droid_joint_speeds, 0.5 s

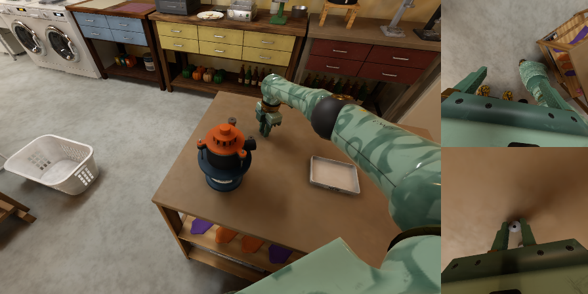R joints 73 30 -80 25 108 -85 -71, 588 -426 18, 1 0 -100, -100 0 -1, 24. L joints 131 71 -106 104 154 -132 81, 404 402 358, 0 0 -100, 0 -100 0, 110. Torso joints 389. Base. Head -23 48. Camera 122 -31 574, 61 -26 -74, -39 -92 0

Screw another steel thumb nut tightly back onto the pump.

[0.23, 0.42, -0.09, 0.93, 0.15, -0.38, -0.09, 1.00, 0.00, 0.00, 0.00, 0.00, 0.00, 0.00, 0.00, 0.00, 0.000, 0.000, 0.000, 0.000, 0.00, 0.00]
